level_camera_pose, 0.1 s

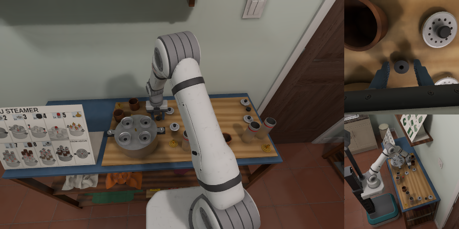R -79 721 582, 1 100 0, 100 -1 5, 46. Base. Camera 753, 0 77 64, 100 0 0
R480680396501600500600499505046 B500500500

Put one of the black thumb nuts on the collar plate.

R480680396501600500600499505014
